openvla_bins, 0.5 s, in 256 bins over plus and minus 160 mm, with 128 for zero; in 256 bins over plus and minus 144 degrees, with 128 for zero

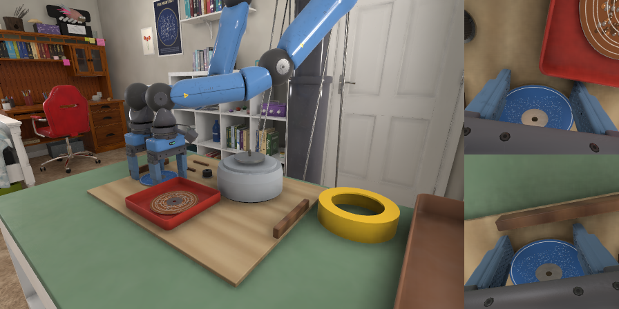R -257 50 756, 1 95 32, 63 -25 74, 77. L -173 69 691, 4 95 30, -63 25 -74, 76. Base. Camera 295, -2 -95 -31

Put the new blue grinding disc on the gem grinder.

127 94 117 128 128 128 208 127 94 117 128 128 128 206 128 128 128
